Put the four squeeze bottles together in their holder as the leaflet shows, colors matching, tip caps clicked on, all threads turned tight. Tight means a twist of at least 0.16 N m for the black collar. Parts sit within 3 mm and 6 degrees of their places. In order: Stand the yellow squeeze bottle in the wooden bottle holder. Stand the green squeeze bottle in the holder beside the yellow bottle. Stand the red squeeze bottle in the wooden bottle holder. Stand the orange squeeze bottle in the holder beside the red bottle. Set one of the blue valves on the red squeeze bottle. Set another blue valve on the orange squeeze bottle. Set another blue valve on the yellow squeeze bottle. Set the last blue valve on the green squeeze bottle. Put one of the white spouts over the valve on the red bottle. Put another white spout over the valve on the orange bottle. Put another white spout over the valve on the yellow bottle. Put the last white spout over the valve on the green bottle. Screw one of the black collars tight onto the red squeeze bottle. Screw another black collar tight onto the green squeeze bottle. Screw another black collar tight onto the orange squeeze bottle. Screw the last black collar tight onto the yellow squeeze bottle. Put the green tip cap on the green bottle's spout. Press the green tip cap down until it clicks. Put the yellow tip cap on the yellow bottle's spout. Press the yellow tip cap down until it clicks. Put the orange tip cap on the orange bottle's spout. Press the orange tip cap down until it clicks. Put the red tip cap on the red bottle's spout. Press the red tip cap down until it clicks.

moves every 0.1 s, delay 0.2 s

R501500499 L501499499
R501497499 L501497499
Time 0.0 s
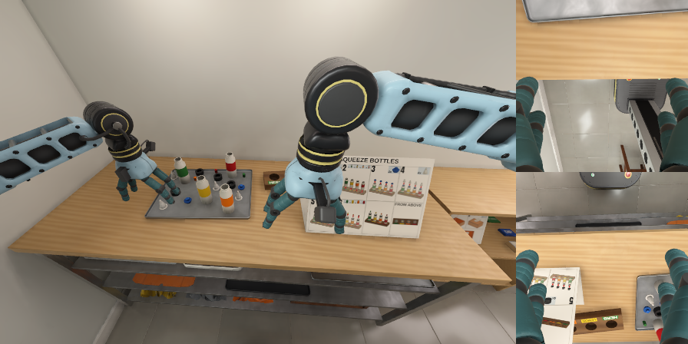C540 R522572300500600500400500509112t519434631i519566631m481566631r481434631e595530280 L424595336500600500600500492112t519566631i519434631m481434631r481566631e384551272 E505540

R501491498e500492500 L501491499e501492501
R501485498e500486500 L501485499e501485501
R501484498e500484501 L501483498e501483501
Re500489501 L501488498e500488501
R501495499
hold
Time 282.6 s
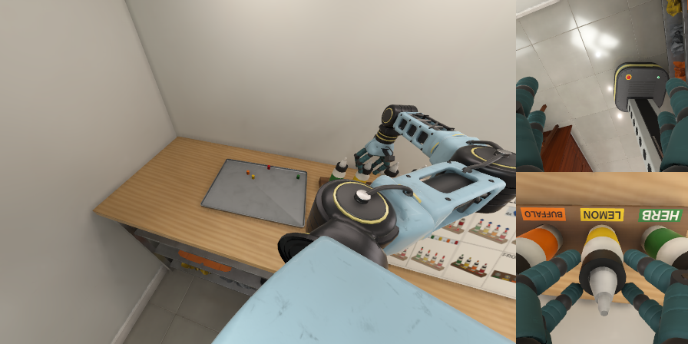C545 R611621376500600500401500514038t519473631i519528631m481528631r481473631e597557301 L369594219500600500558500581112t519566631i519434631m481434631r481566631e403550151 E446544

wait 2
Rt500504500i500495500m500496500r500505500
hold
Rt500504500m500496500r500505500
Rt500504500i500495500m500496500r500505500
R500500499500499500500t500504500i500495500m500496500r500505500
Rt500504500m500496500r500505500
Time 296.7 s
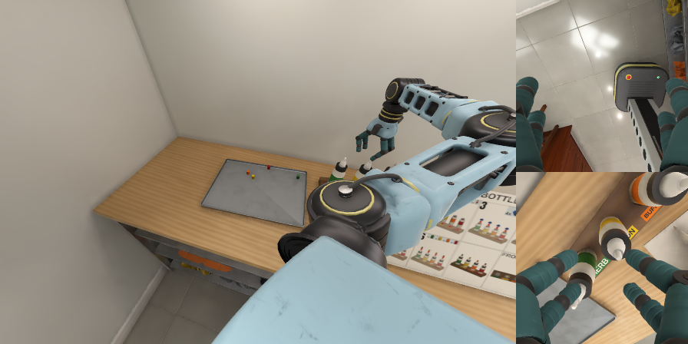C545 R604601382500600500554500416042t519471631i519529631m481529631r481471631e594543307 L369593219500600500558500581112t519566631i519434631m481434631r481566631e403550152 E446544

R458505526500476500500
R457513521500476500500
R456520517500476501500
R454528512500477501500
R453535508501477501500
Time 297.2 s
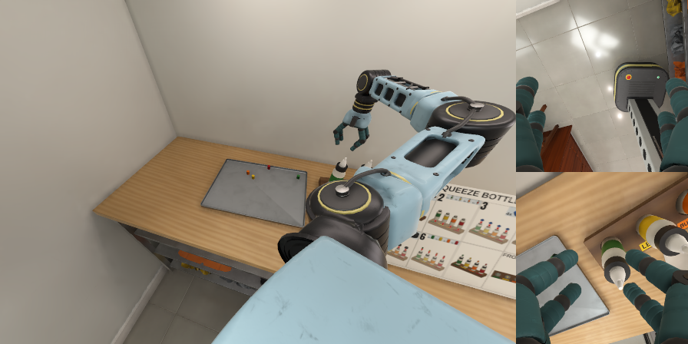C545 R586603393500600500580500440042t519471631i519529631m481529631r481471631e589545317 L369593219500600500558500581112t519566631i519434631m481434631r481566631e403550151 E446544

R453542502501478500500
R453546498501478500500
R454548495500479500500
R455549494500479501500
R458549494500481501500
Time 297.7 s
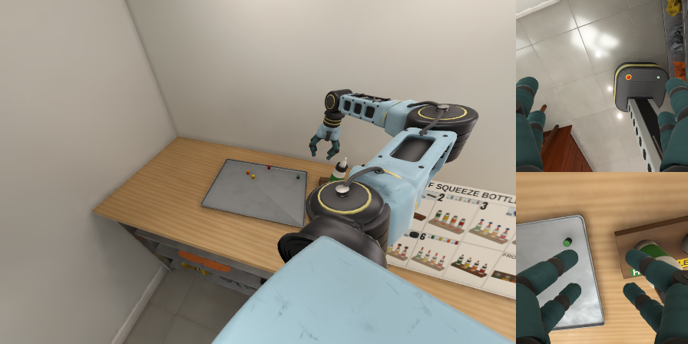C545 R566621395501600500595499469042t519471631i519529631m481529631r481471631e585549323 L369593219500600500558500581112t519566631i519434631m481434631r481566631e403550151 E446544

R463548495501483501500
R475540496501489501500
R486530497501494501500
R495517498
R500507498500499500500
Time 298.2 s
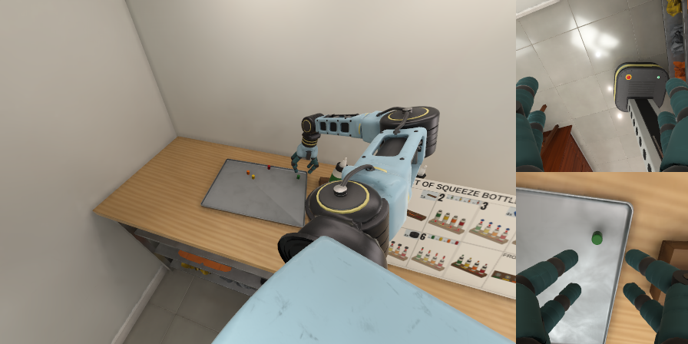C545 R552640394500600500599500490042t519471631i519529631m481529631r481471631e580553329 L370594219500600500558500581112t519566631i519434631m481434631r481566631e403550151 E446544

R500501499
hold
hold
hold
R500505499t500505500i500495500m500490500r500510500
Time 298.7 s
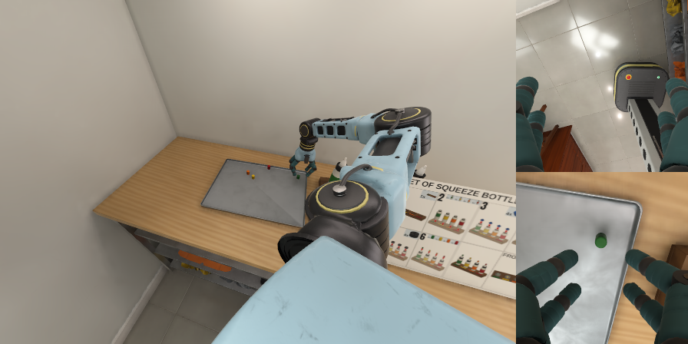C545 R552642394500600500600500491042t519471631i519529631m481529631r481471631e579553330 L369594219500600500558500581112t519566631i519434631m481434631r481566631e403550151 E446544

R500511499
R499516499t500505500i500495500m500496500r500505500
R499518499t500505500i500495500m500496500r500504500
R500519499t500505500i500495500
R500519498t500503499i500495499m500495499r500505499
R501518498t500514495i500478492m500478492r500522491
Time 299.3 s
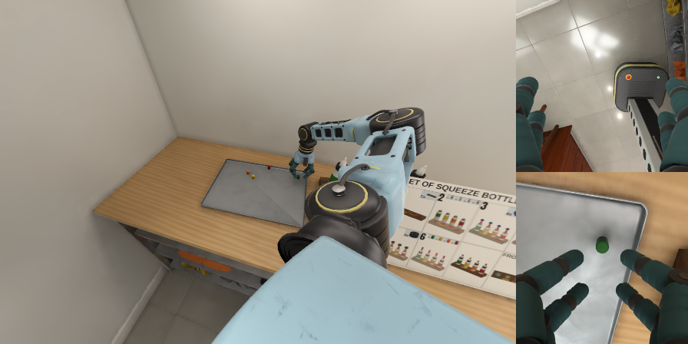C545 R551647394500600500600500491030t519477631i519523631m481522631r481479631e577555332 L369594219500600500558500581112t519566631i519434631m481434631r481566631e403550151 E446544

R500515499t500505499i500492498m500492498r500508498
R501510499t500513495i500481492m500482492r500519492
Rt500494503i500510504m500511504r500488504
R500504499500500500500t500493503i500511504
Rt500491504i500513505
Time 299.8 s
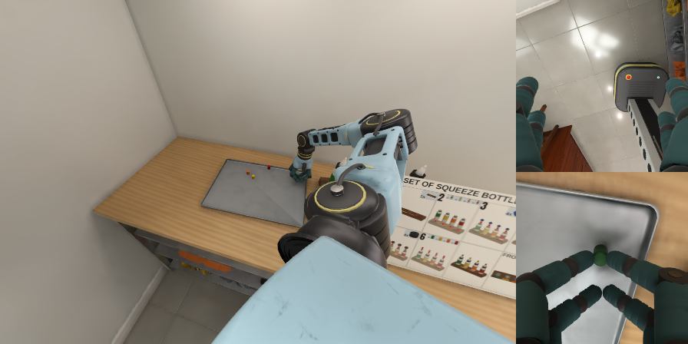C545 R551653394500600500600500491008t519486628i519511627m481507626r481494626e575556334 L370594219500600500558500581112t519566631i519434631m481434631r481566631e403550152 E446544

Rt500496502i500507502r500493502
R501499499t499500500i500501500
Rt500502499i500498499
R500499499
hold
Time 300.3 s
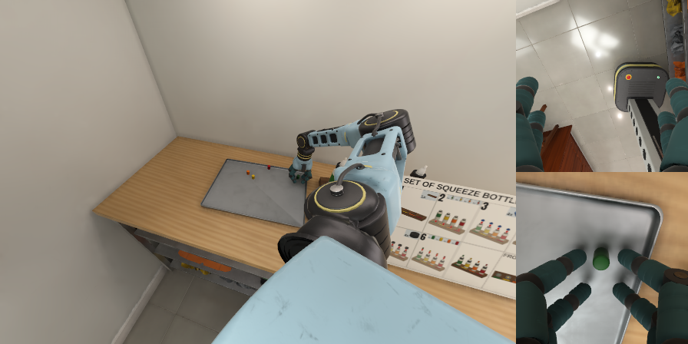C545 R551654394500600500600500491027t518479632i519522632m481519631r481481631e575557334 L370593219500600500558500581112t519566631i519434631m481434631r481566631e403550151 E446544

Ri500499500
hold
hold
R500499499
hold
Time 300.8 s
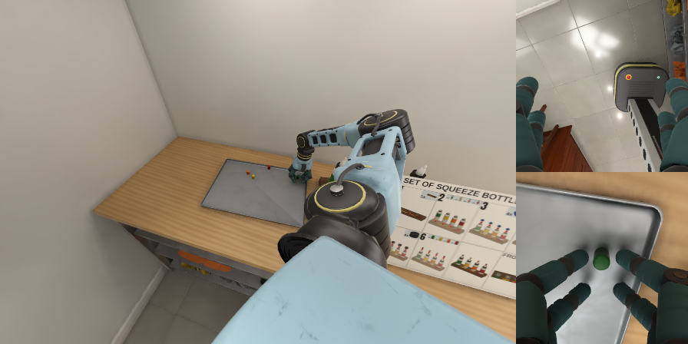C545 R551654394500600500600500491024t519480631i519520631m481519631r481481631e574557334 L370594219500600500558500581112t519566631i519434631m481434631r481566631e403550151 E446544

hold
R500499498
R500498497
hold
hold
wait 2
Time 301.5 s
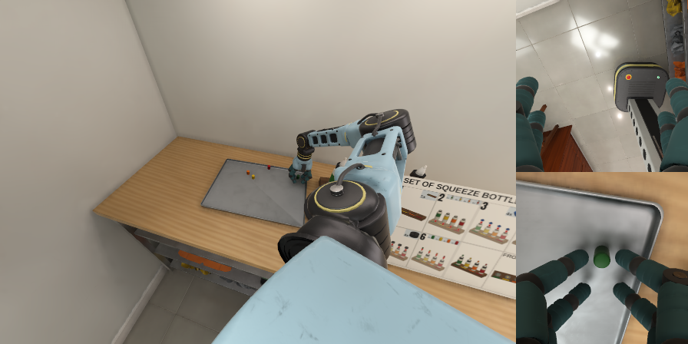C545 R551654394500600500600500491024t519480631i519520631m481519631r481481631e575557334 L370594219500600500558500581112t519566631i519434631m481434631r481566631e403550151 E446544

Rt500505500i500495500m500495500r500504500
hold
Rt500505500i500495500m500495500r500504500
Rt500505500i500495500m500495500r500504500
Rt500505500i500495500m500495500r500504500
Rt500501500i500499500m500495500r500504500
Rm500495500r500504500
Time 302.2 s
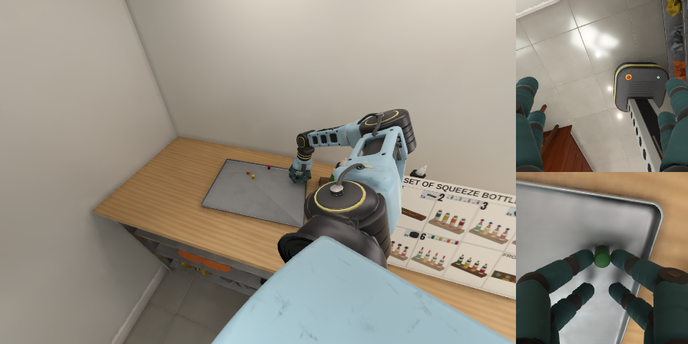C545 R551654393500600500600500491013t519486631i519515631m481513631r481485631e575557334 L370594219500600500558500581112t519566631i519434631m481434631r481566631e403550151 E446544

Ri500500499m500495500r500504500
Rm500495500r500504500
Rm500496500r500504500
Rr500504500
Rr500505500
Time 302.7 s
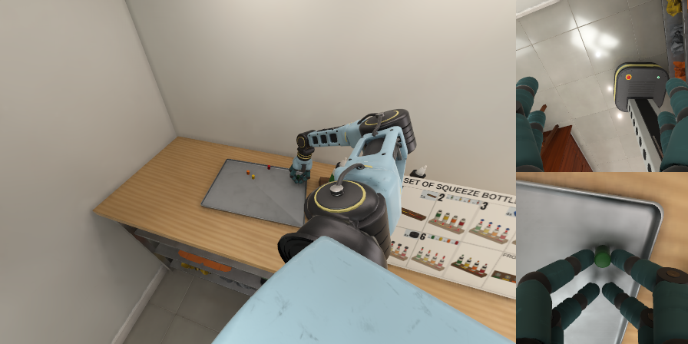C545 R551654393500600500600500491013t519486631i519516631m481506631r481491631e575557334 L370594219500600500558500581112t519566631i519434631m481434631r481566631e403550151 E446544

Rt500504498i500495498m500495497r500504498
Rt500509496i500487495m500487493r500511494
Rt500513494i500481491m500481489r500517490
Ri500481491m500481489r500518490
Ri500481492m500482490
Rr500517491
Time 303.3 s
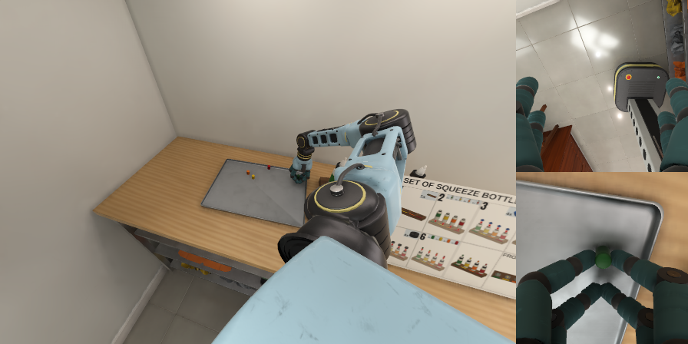C545 R551654393500600500600500491009t519489630i519514630m481504630r481493630e575557334 L370594219500600500558500581112t519566631i519434631m481434631r481566631e403550151 E446544

R500495499
R500487499
R503474498
R507460496500499500500e517490485
R514449492500498500500e522487479
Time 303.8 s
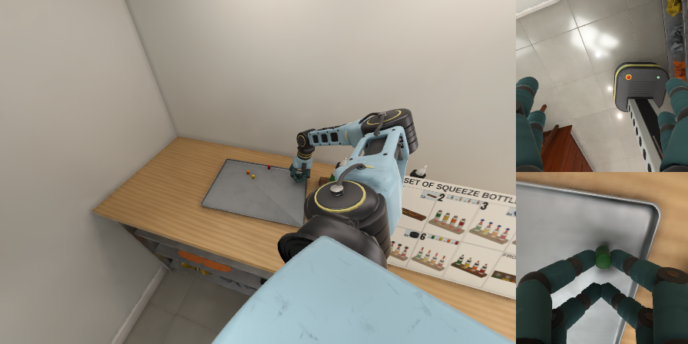C545 R551651393500600500600500491009t519489630i519514630m481504630r481494630e576555333 L370594219500600500558500581112t519566631i519434631m481434631r481566631e403550151 E446544

R522444488500497500500e526485472
R530444484500496500500
R536447481500495500500
R540450479499495500500
R543453478499495500500
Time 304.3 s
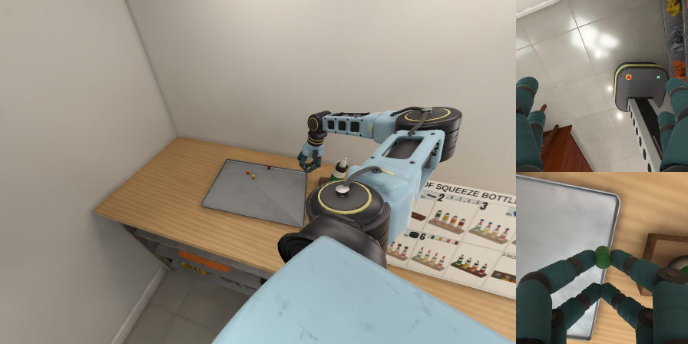C545 R560629389500600501600500495009t519489630i519514630m481504630r481494630e587549321 L370594219500600500558500581112t519566631i519434631m481434631r481566631e403550151 E446544

R544454477499494500500
R545455477499494500500
R544457477499494500500
R543460477499494500500
R536472481499495500500
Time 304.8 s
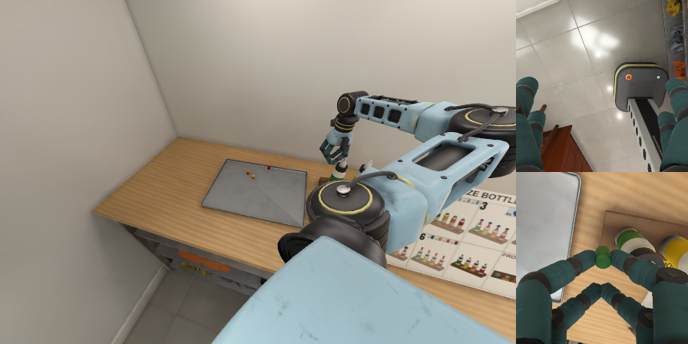C545 R578609380500600501600500503009t519489630i519514630m481504630r481494630e594542306 L369594219500600500558500581112t519566631i519434631m481434631r481566631e403550151 E446544

R525490487
R514503493
hold
hold
hold
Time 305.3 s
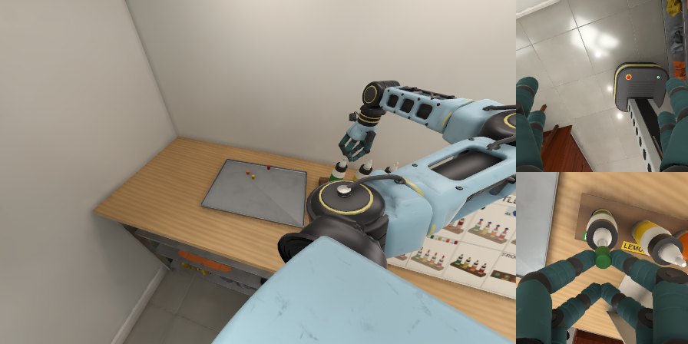C545 R588604375500600500600500508009t519489630i519514630m481504630r481494630e596541299 L369594219500600500558500581112t519566631i519434631m481434631r481566631e403550152 E446544

hold
R500500498
R499501499
R498503499
R498505500
R499506499
R500507499e501505500
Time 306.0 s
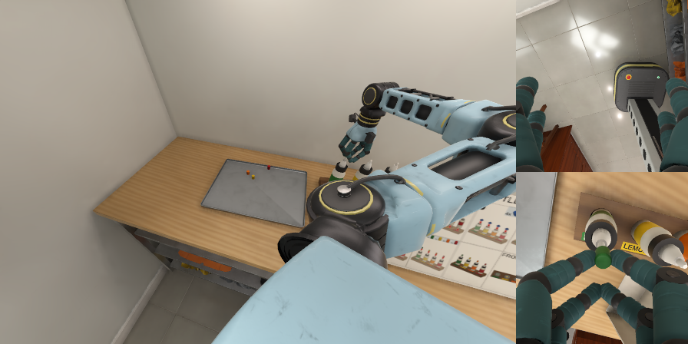C545 R588605375500600500600500508009t519489630i519514630m481504630r481494630e596541300 L369594219500600500558500581112t519566631i519434631m481434631r481566631e403550151 E446544

R500507499
R500507499
R500506499
hold
hold
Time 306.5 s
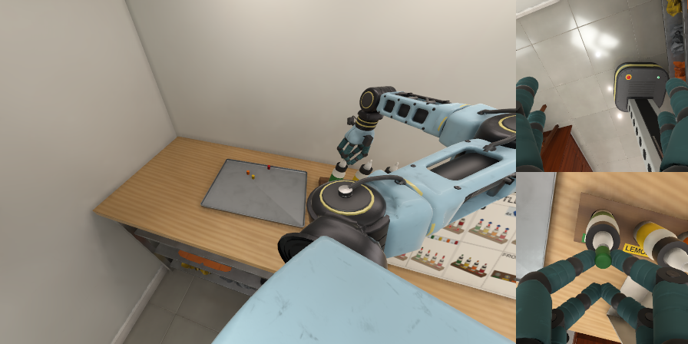C545 R587608375500600500600500508009t519489630i519514630m481504630r481494630e596542300 L369594219500600500558500581112t519566631i519434631m481434631r481566631e403550151 E446544

R501500499
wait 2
Rt500510496i500481491
Rt500508497i500485493m500486493r500513493
Rt500503499i500495498m500495498r500504498
Rt500499500i500501500m500501500r500499500
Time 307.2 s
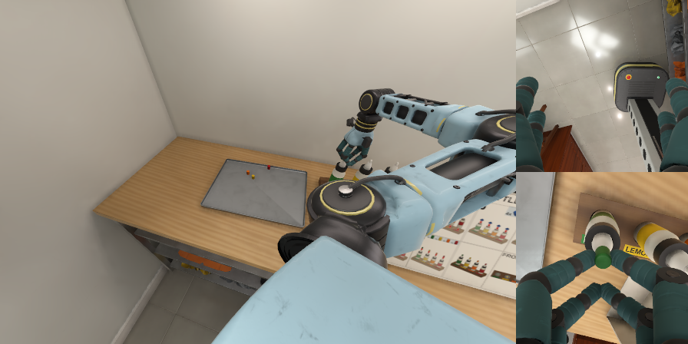C545 R588609375500600500600500508009t519488630i519514630m481504630r481493630e596542300 L369594219500600500558500581112t519566631i519434631m481434631r481566631e403550151 E446544

Rt500497500i500503500m500503500r500497500
Rt500495500i500505500m500505500r500495500
R500501502t500482500i500518500m500522500r500481500
R500503505t500478500i500521500m500528500r500475500
R500505507t500484500i500515500m500524500r500478500
R500506508
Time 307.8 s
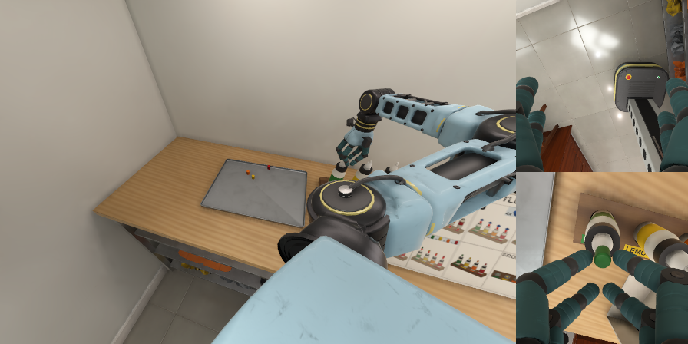C545 R587609376500600500600500508031t519477631i519524631m481516631r481483631e596543301 L369594219500600500558500581112t519566631i519434631m481434631r481566631e403550152 E446544

R500507507
R500507506
R501508504501500499500
R501509503
R500510501
